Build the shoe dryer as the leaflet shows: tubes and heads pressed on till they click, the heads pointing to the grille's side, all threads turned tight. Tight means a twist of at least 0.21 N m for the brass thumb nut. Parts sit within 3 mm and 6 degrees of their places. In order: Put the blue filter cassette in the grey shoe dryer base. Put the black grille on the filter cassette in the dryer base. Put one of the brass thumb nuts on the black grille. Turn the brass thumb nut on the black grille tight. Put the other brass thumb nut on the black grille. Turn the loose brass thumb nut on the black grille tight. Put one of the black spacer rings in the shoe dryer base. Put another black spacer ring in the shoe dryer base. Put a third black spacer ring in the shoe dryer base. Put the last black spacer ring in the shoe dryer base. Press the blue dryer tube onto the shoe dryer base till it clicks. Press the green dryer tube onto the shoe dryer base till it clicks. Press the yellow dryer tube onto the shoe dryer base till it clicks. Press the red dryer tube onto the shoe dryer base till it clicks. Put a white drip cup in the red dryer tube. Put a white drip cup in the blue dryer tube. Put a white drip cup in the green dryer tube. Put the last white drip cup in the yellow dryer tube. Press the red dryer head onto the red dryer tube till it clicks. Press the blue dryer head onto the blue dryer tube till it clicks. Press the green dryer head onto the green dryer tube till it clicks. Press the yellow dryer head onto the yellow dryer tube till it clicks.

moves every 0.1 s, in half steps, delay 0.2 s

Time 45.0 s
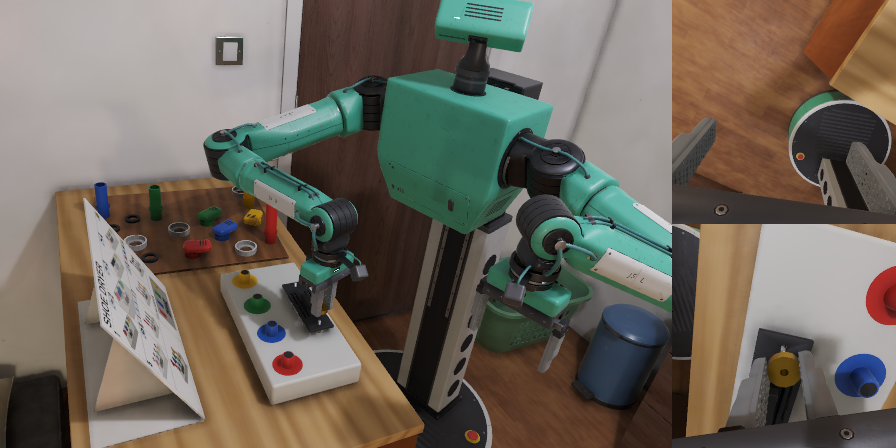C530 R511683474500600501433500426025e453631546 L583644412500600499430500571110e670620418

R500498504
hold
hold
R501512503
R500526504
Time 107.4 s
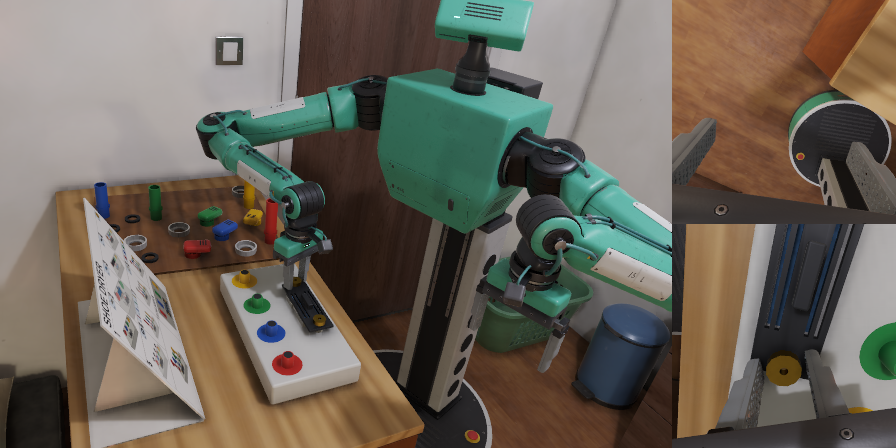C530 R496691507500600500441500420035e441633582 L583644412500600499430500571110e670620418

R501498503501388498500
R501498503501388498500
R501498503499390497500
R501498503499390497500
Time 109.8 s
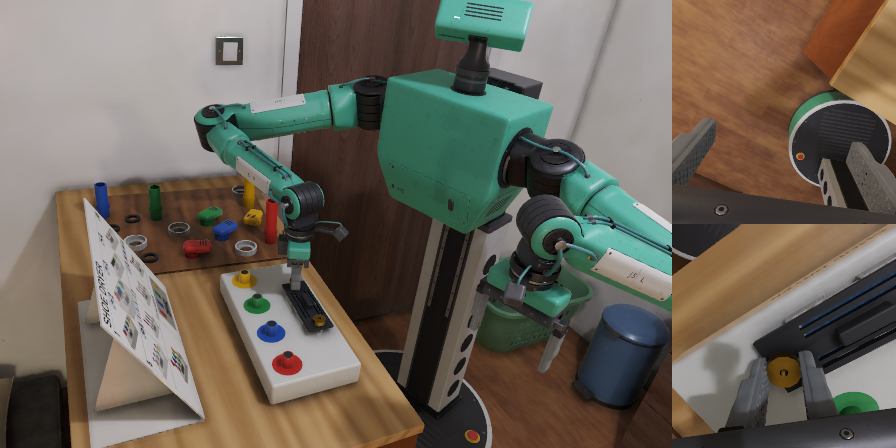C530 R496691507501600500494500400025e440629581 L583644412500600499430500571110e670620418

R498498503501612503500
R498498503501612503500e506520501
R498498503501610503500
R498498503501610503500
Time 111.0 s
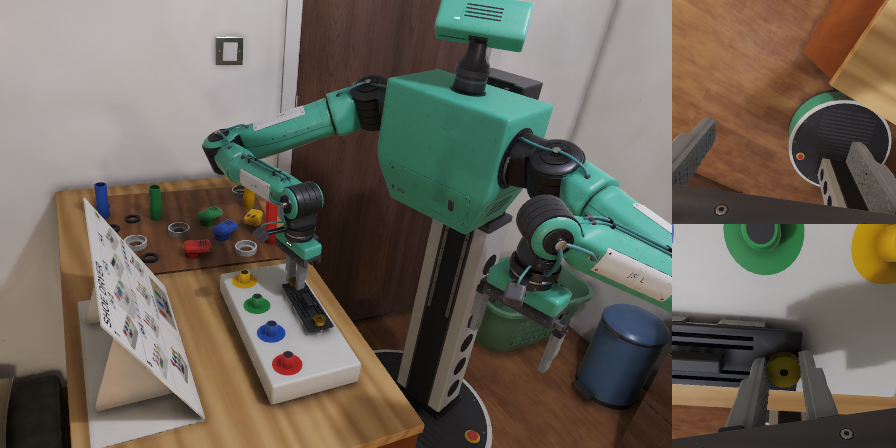C530 R496692507501600500446501584025e445646585 L583644412500600499430500571110e670620418

R499498502501604503500
R499498502501564503500
R499498502499522502500
hold
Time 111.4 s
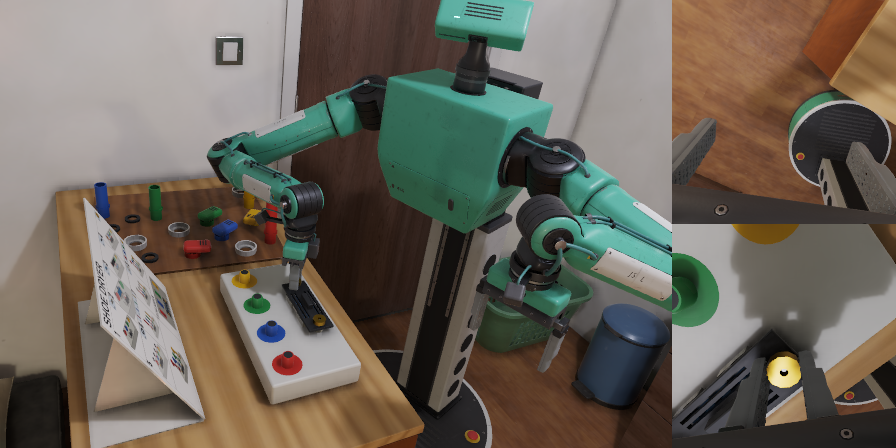C530 R496692507501600500524500597025e448652586 L583644412500600499430500571110e670620418

hold
R499498502500500500510
hold
hold
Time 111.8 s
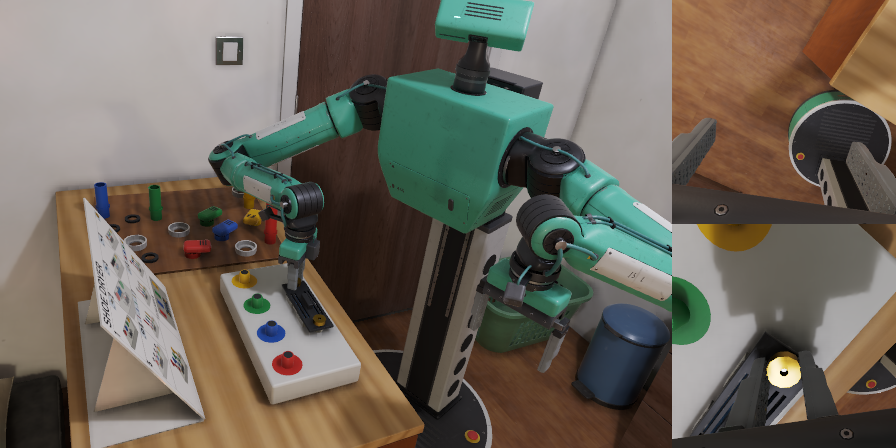C530 R496692507500600500534500594025e449653586 L583644412500600499430500571110e670620418

hold
R502498504499492502500
R501498503500454500500
R501498503500412500500e484470495
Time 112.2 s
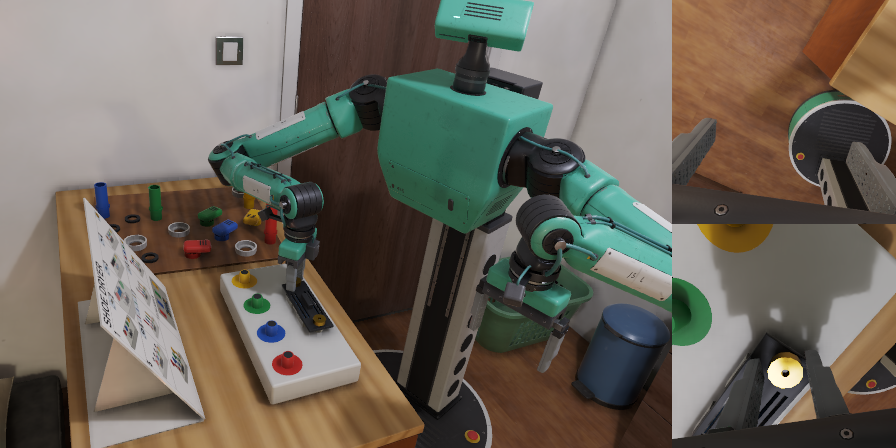C530 R496692507500600501534499594035e448653585 L583644412500600499430500571110e670620418

R501500503501392498500
R499498502499390497500
R500498504499390497500
R500498504500390500500
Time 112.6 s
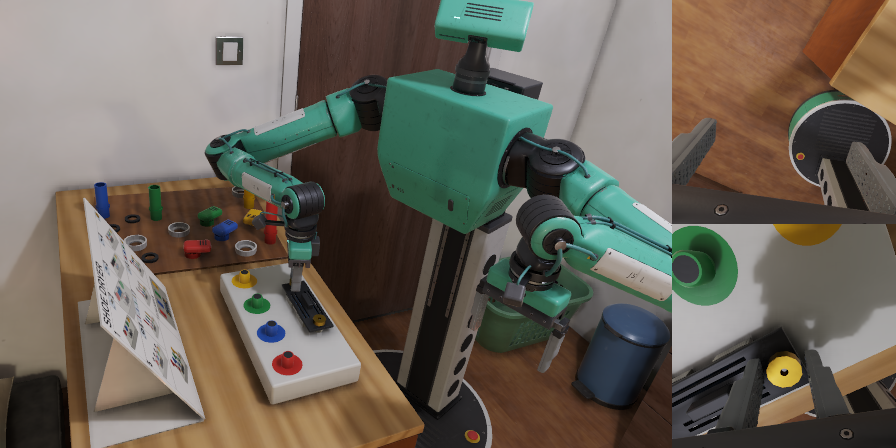C530 R496692507500600500480500598035e446648584 L583644412500600499430500571110e670620418

R501500503500388500500e488468493
R501500503501388498500
R501498503501390498500
R501498503501390498500
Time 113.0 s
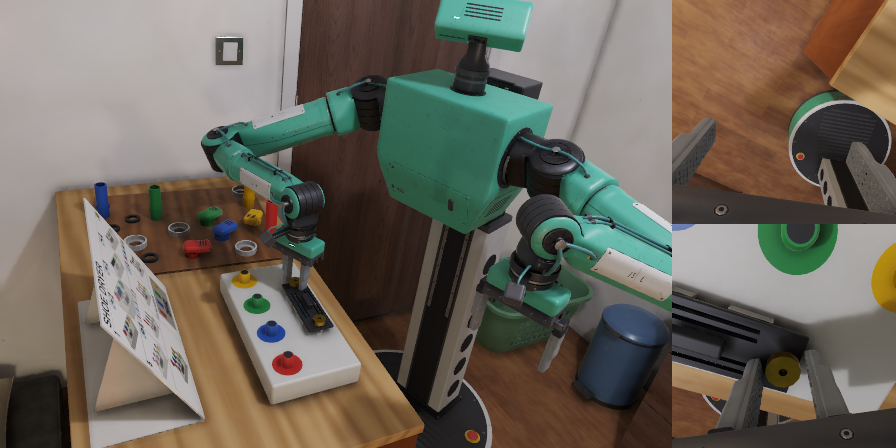C530 R496692507500600500414500551035e444642584 L583644412500600499430500571110e670620418

R501498503501388498500
R501500503501388498500
R499498502498390499500e493468493
R499498502498390499500
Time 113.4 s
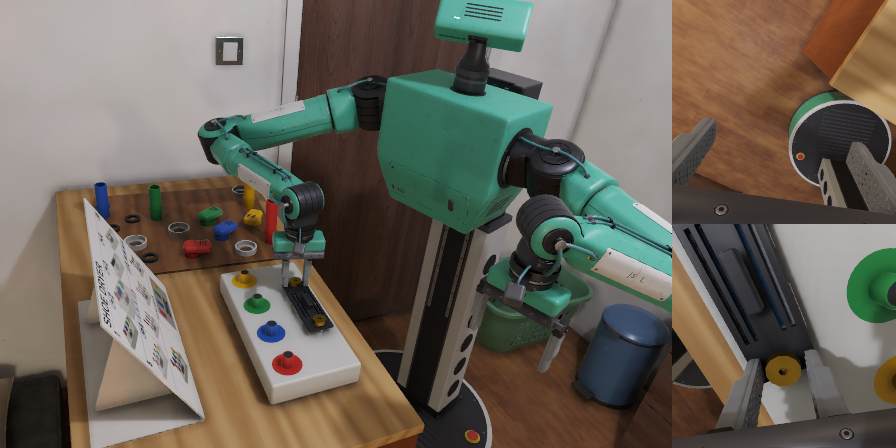C530 R496692507500600501405500470035e442637583 L583644412500600499430500571110e670620418

R501498503501390498500
R501500503501388498500
R501498503500388500500
R500498504500388500500
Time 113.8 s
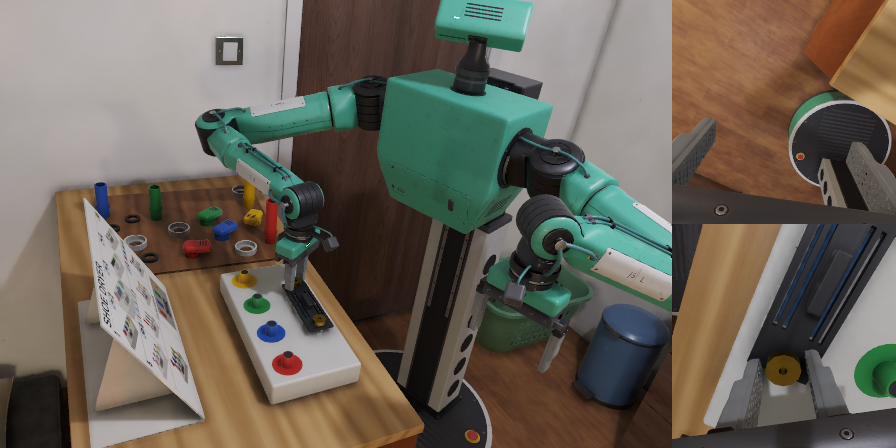C530 R496692507500600500458500409035e440631582 L583644412500600499430500571110e670620418

R501498503499390497500
R499498502499390497500e496474495
R501500503501390498500
R501498503500396500500
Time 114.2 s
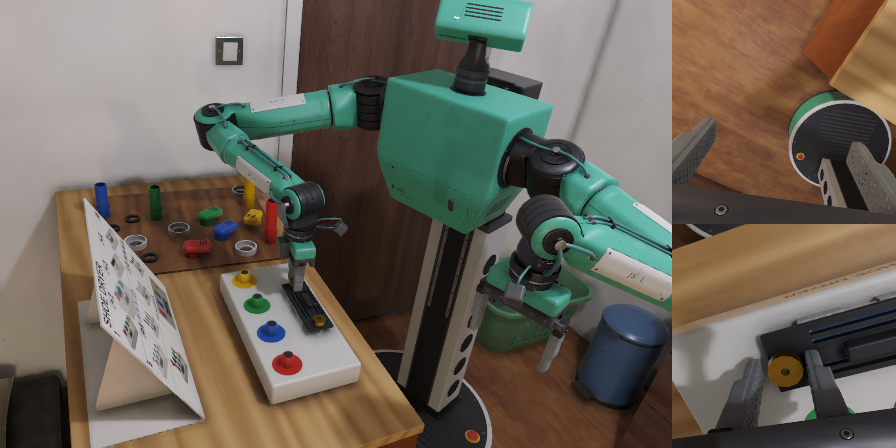C530 R496691507500600500540500408035e440627581 L583644412500600499430500571110e670620418

R501498503500436500500
R499498502500476500500
hold
R501500503498502499494
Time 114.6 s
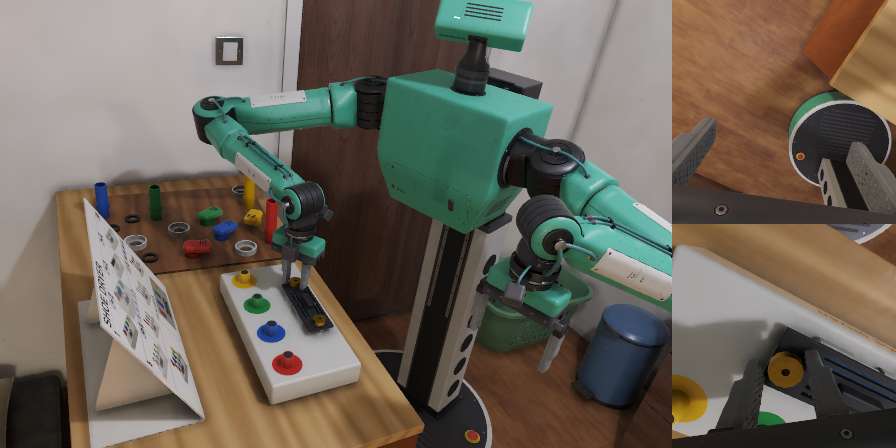C530 R496691507500600500589500455035e439623579 L583644412500600499430500571110e670620418

hold
R501498503500500500494
hold
R498498503500500500494
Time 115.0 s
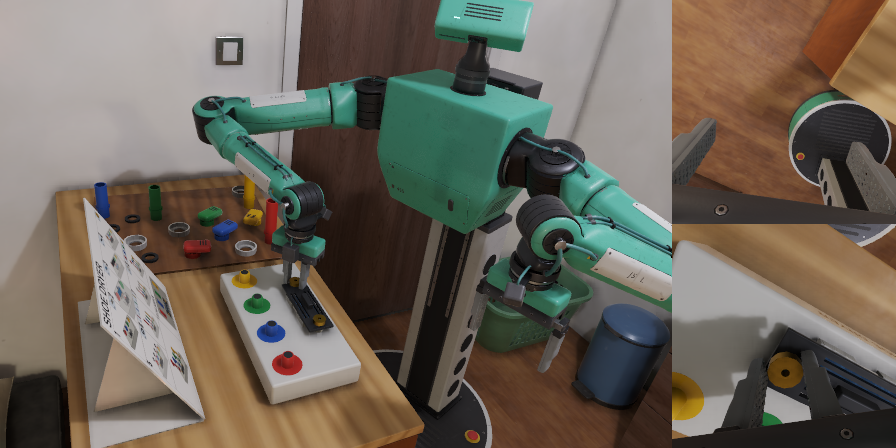C530 R496692507500600500590500456029e439623580 L583644412500600499430500571110e670620418

hold
R498498503500508500494
R498498503499548502500
R498498503499588502500
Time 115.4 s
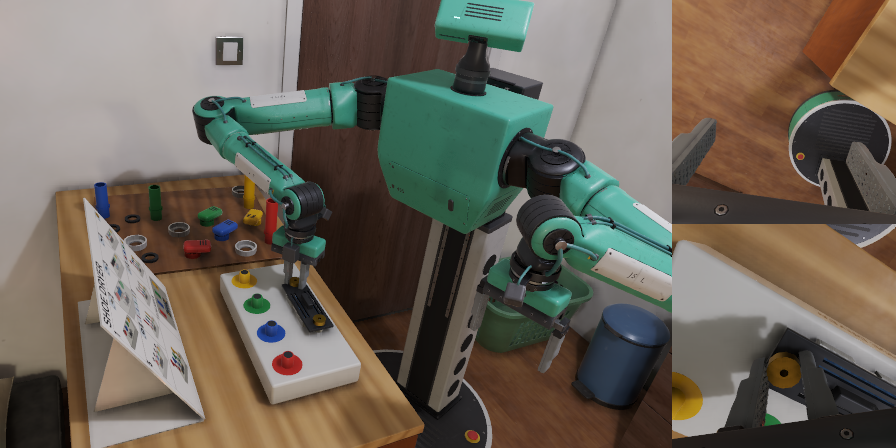C530 R496692507500600500590500456026e439623579 L583644412500600499430500571110e670620418

R498498503499608502500
R500498504501612503500e502514501
R500498504501612503500
R498498503501612503500
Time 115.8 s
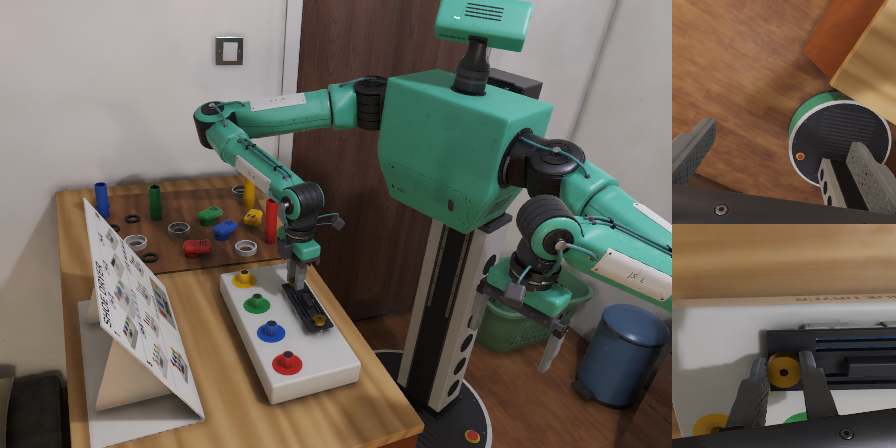C530 R496692507500600500545500411025e439627581 L583644412500600499430500571110e670620418

R498498503499610502500
R498498503499610502500
R498498503499612502500
R498498503499612502500e505518503
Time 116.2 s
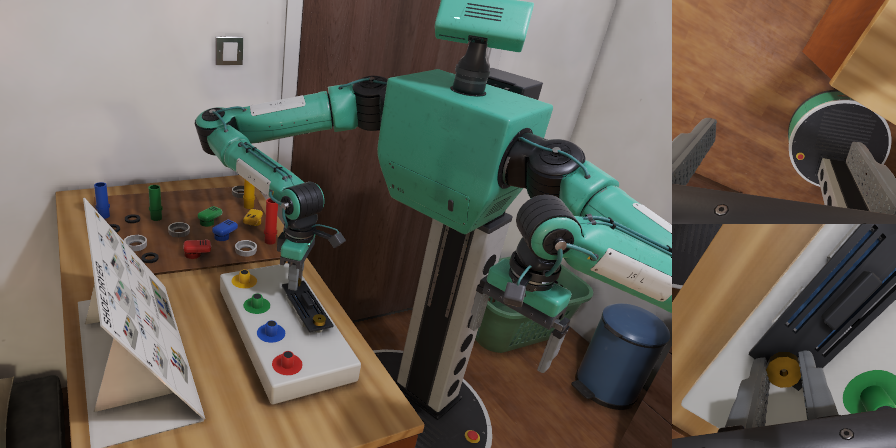C530 R496692507500600500464500407025e440631582 L583644412500600499430500571110e670620418

R498498503501612503500
R498498503501612503500
R499498502501610503500
R499498502499610502500
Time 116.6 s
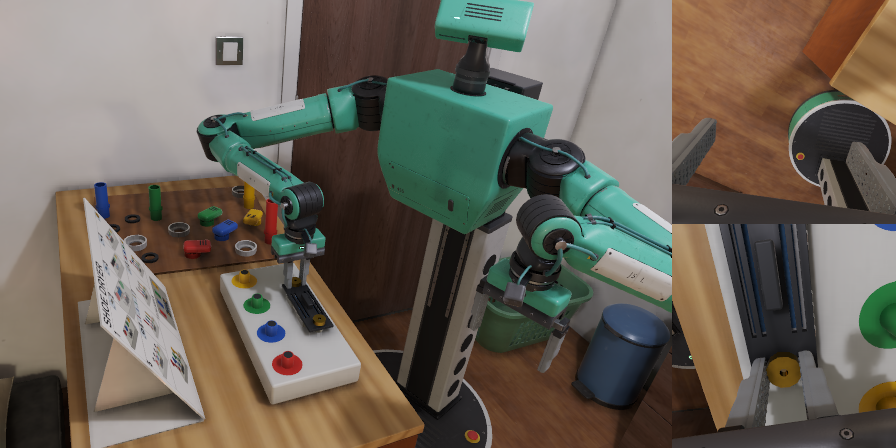C530 R496692507501600500406501465025e441636583 L583644412500600499430500571110e670620418

R499498502499610502500e508520503
R499498502501612503500
R499498502501612503500
R499498502501610503500
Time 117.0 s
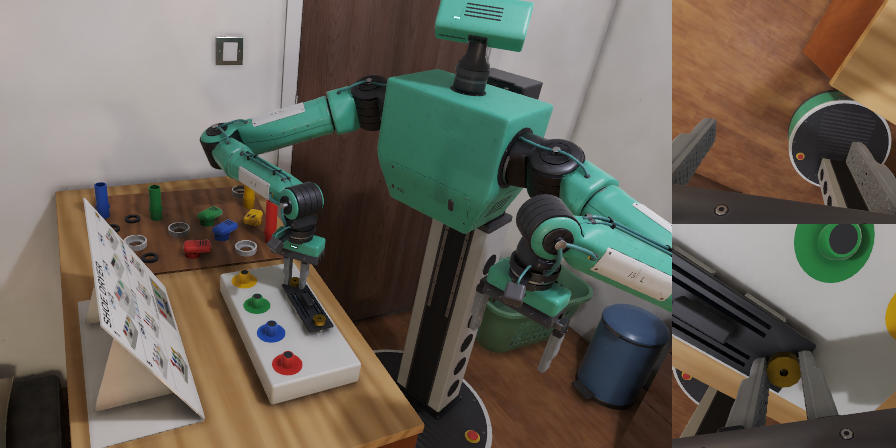C530 R496692507501600500411501546025e443641584 L583644412500600499430500571110e670620418

R499498502501612503500
R499498502500612504500e511526502
R499498502500610504500
R499498502499604502500
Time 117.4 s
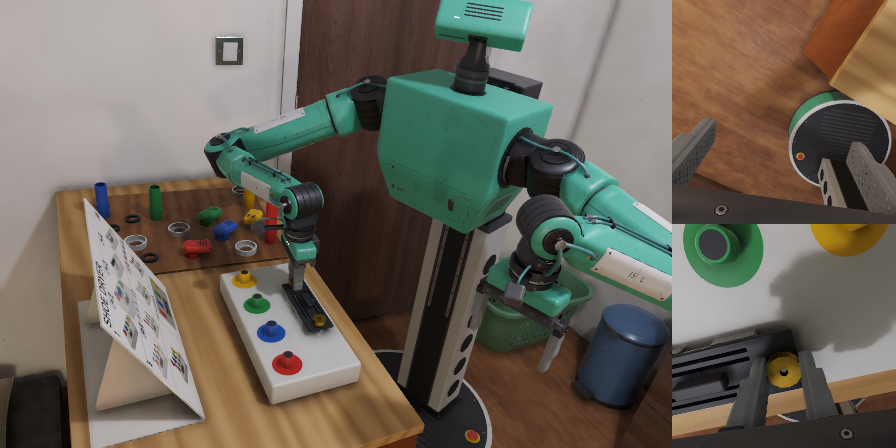C530 R496692507501600500475500597025e446648585 L583644412500600499430500571110e670620418

R499498502499564502500
R499496502499522502500
hold
hold
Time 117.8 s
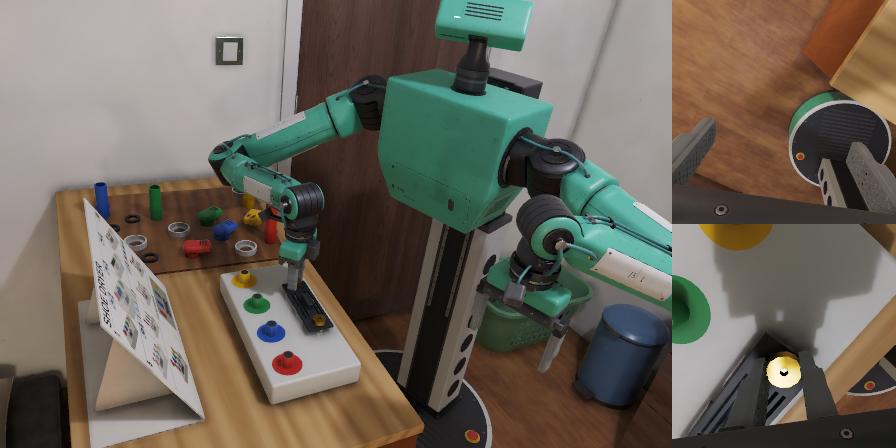C530 R496692507500600501534499594025e448653585 L583644412500600499430500571110e670620418

R499496502500498500510
hold
hold
hold
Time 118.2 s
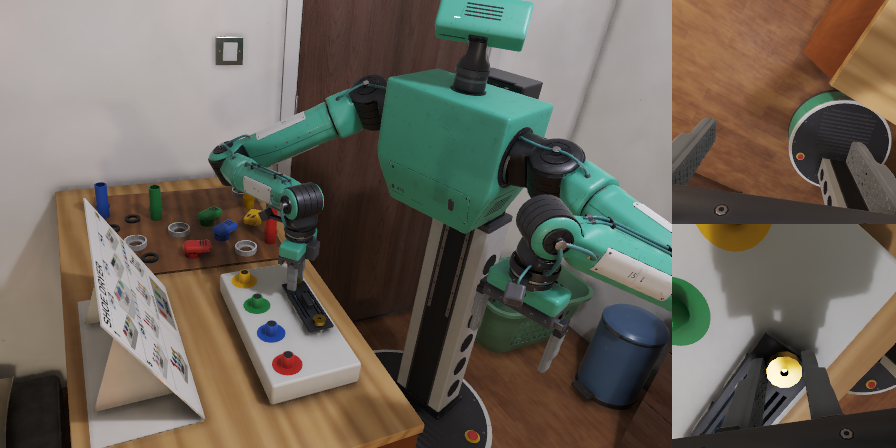C530 R496692507500600501534499594035e449654585 L583644412500600499430500571110e670620418

R501500503497492501500
R501500503498454499500e489480498
R501500503501412498500
R501498503501394498500
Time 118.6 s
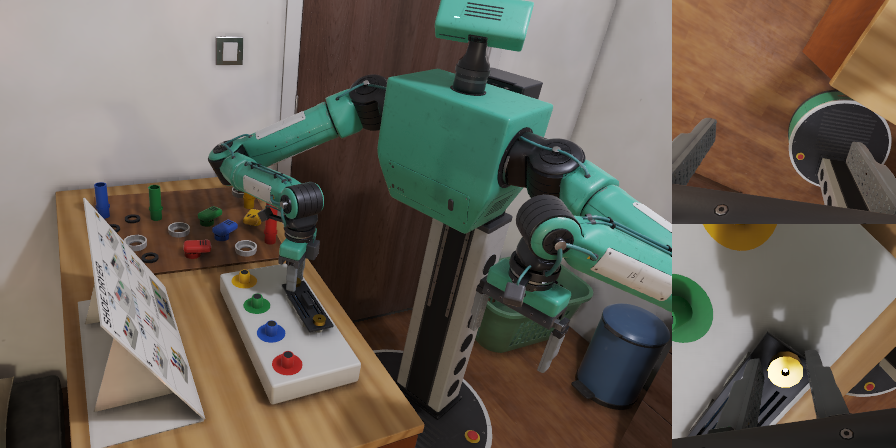C530 R496692507500600500527500596035e448653586 L583644412500600499430500571110e670620418

R500498504500390500500
R500498504500388500500
R501500503501390498500e487468494
R501500503501390498500
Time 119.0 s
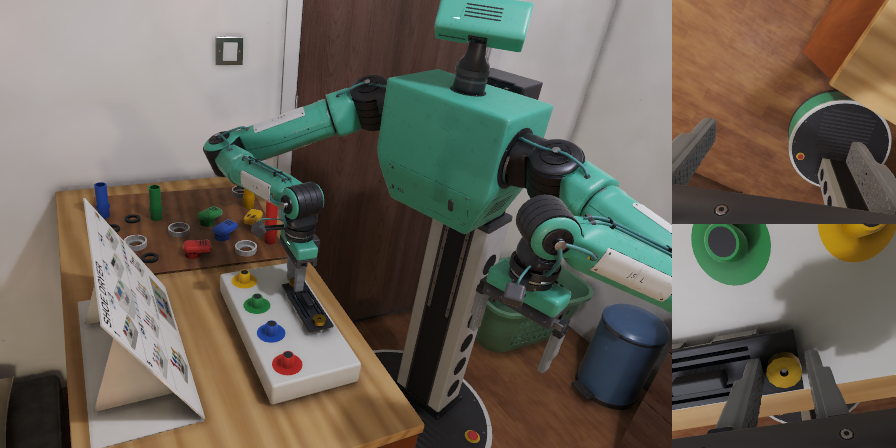C530 R496692507500600500450500587035e445647585 L583644412500600499430500571110e670620418

R501498503501390498500
R501498503501390498500
R501498503499388497500
R501498503499388497500
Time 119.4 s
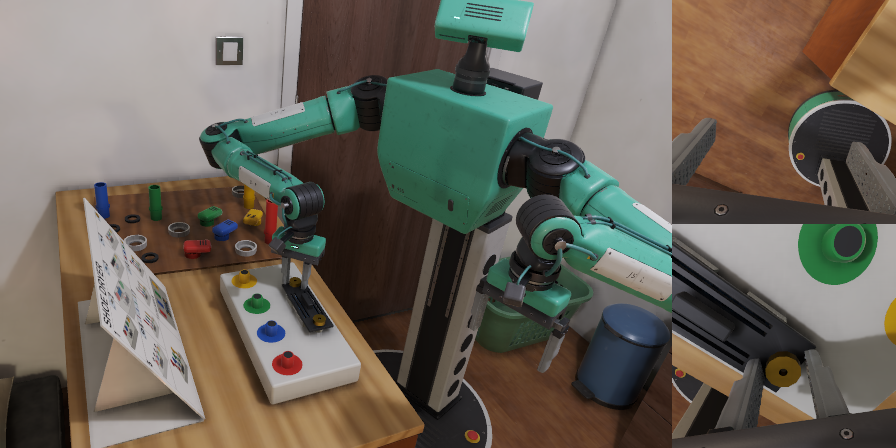C530 R496692507500600500402500522035e443641583 L583644412500600499430500571110e670620418

R501500503500390500500e491468492
R499498502500390500500
R501498503501390498500
R501498503501390498500
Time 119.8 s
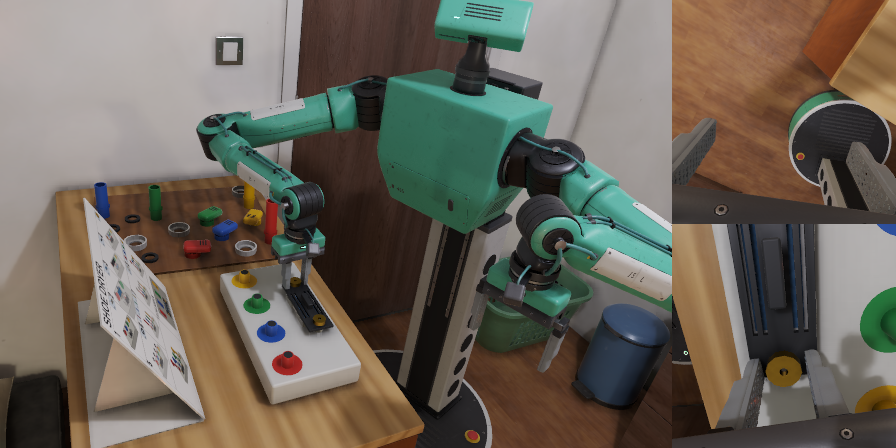C530 R496692507500600500419500442035e441635582 L583644412500600499430501571110e670620418

R501498503498390499500
R501498503498388499500
R500500504501388498500
R501500503501390498500
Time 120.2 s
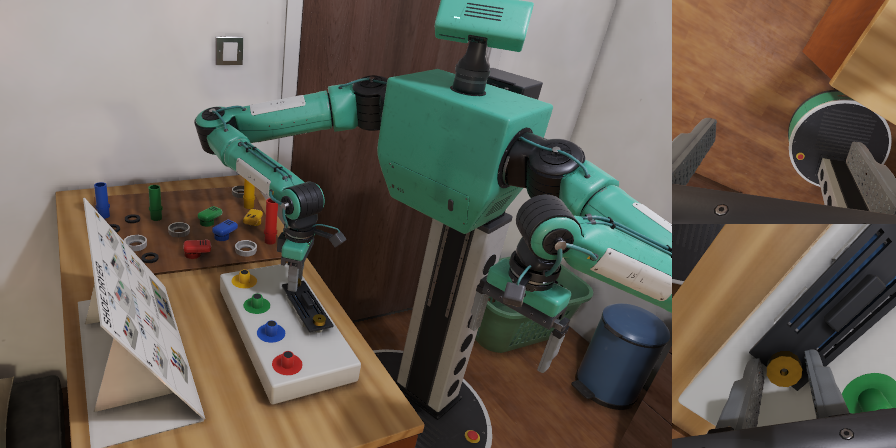C530 R496692507500600500488500401035e440630581 L583644412500600499430500571110e670620418

R499498502500390500500e496474491
R499498502500388500500
R501498503501398498500
R501498503501436498500
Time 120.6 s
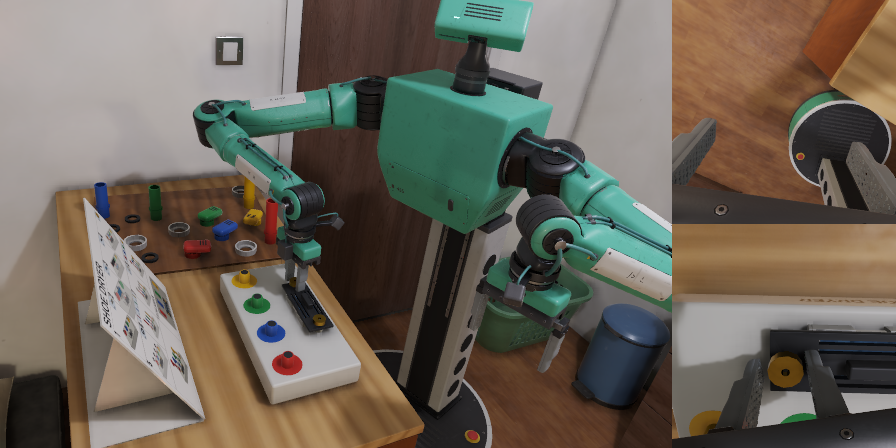C530 R496692507500600500566500425035e439625580 L583644412500600499430501571110e670620418

hold
hold
R501500503498500499494
hold
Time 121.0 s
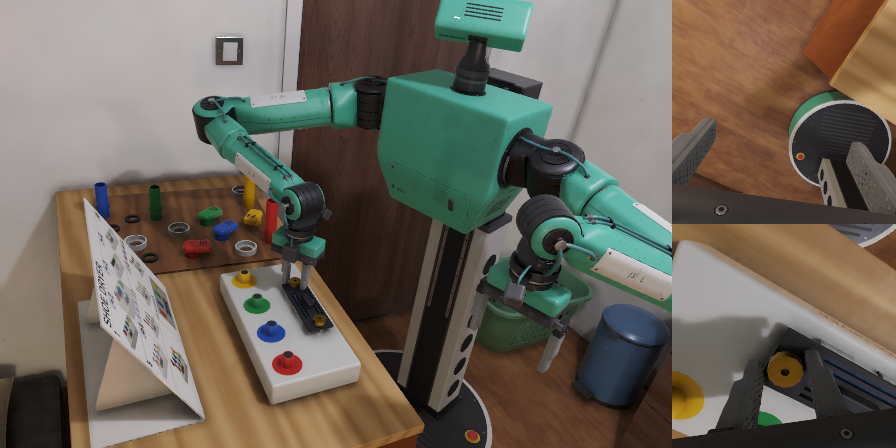C530 R496692507500600501590500456035e439623579 L583644412500600499430500571110e670620418

R501498503500500500494
hold
R498498503500502500494
hold
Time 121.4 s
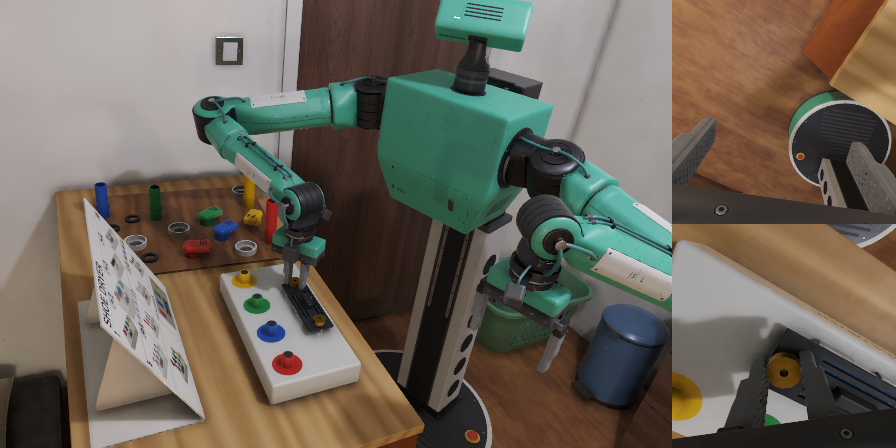C530 R496692507500600500590500456026e439623579 L583644412500600499430500571110e670620418

R498498503500508500494
R498498503499546502500
R499498502499588502500
R499498502499608502500e503516502
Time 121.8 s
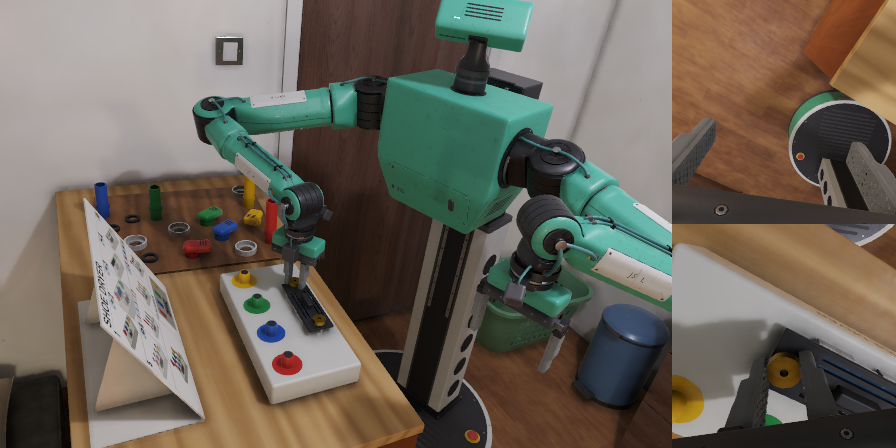C530 R496692507501600500587500450026e439623580 L583644412500600499430500571110e670620418

R500498504501610503500
R500498504501610503500
R500498504501612503500
R500498504499610502500
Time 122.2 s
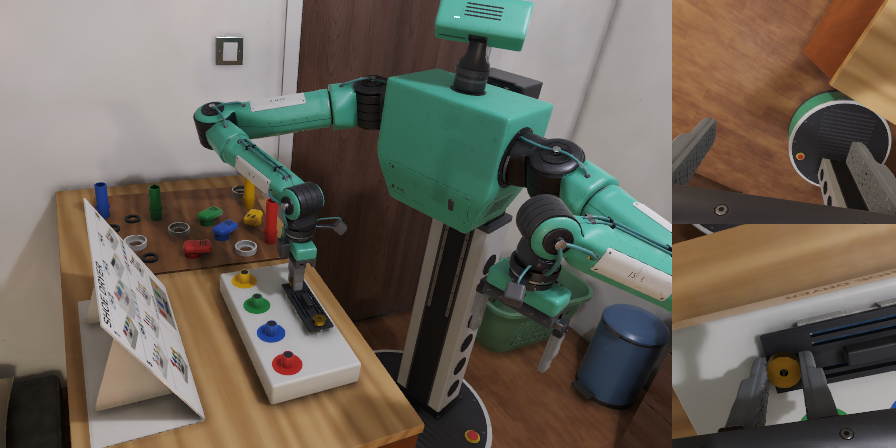C530 R496692507500600500525500403025e440627581 L583644412500600499430500571110e670620418

R498498503499612502500e505520503
R498498503501612503500
R498498503501612503500
R499498502499610502500e505520503
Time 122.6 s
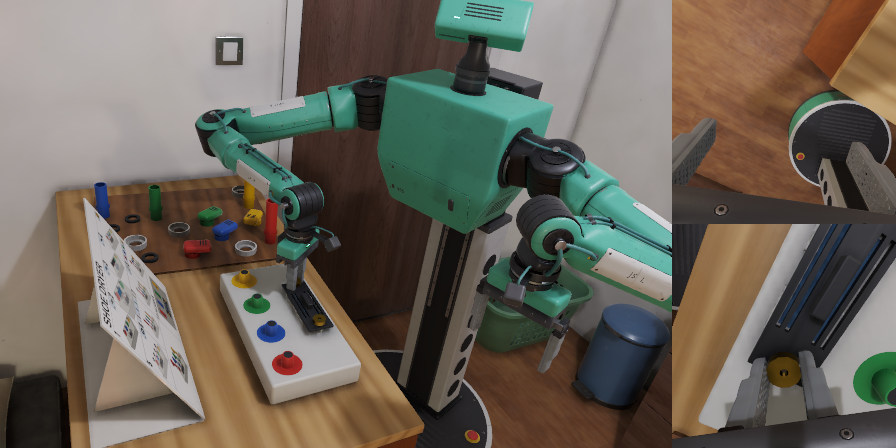C530 R496692507501600500445500417025e441632582 L583644412500600499430500571110e670620418

R501498503499612502500
R501498503499610502500
R501498503501610503500
R501498503501610503500e508524503
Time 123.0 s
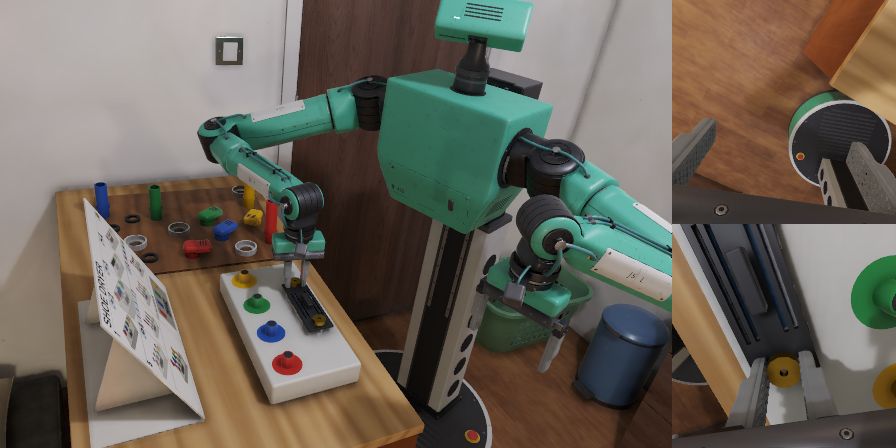C530 R496692507501600500401501486025e442637583 L583644412500600499430500571110e670620418

R501498503501612503500
R501498503499612502500
R499498502499610502500e510524504
R499498502501610503500
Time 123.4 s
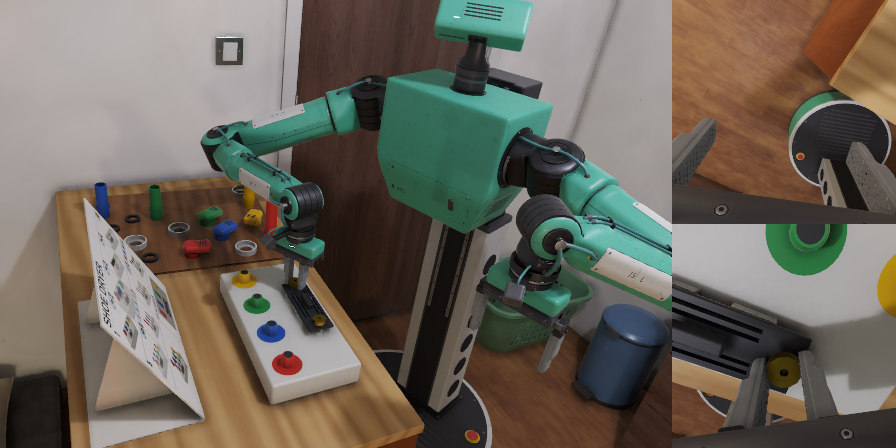C530 R496692507501600500417500555025e444643584 L583644412500600499430500571110e670620418

R499498502501610503500
R499498502501612503500e512526500
R499498502499604502500
R499498502499566502500
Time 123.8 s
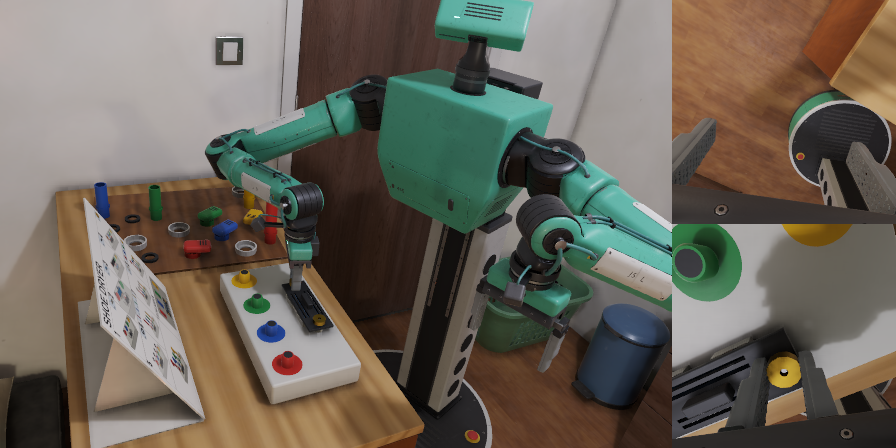C530 R496692507501600500495500600025e446649585 L583644412500600499430500571110e670620418

hold
hold
R499498502499500502500
hold
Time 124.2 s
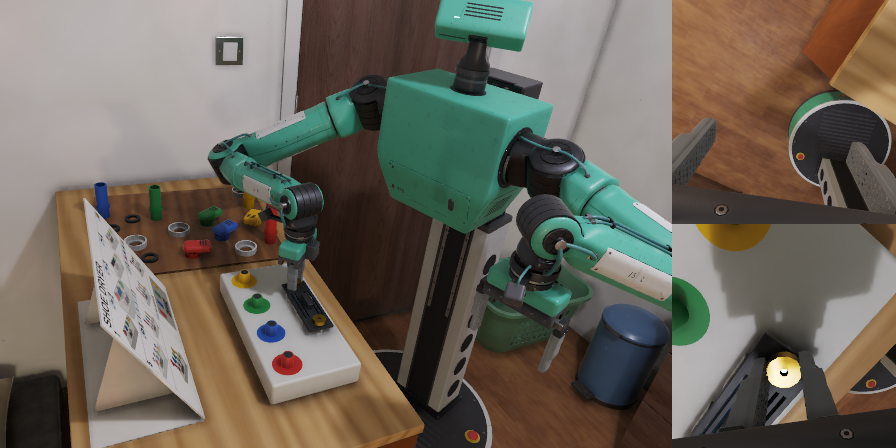C530 R496692507501600500534500594025e448653586 L583644412500600499430500571110e670620418

R499498502499500502510
hold
R501498503
R502498504500498500500
R501498503500492500500
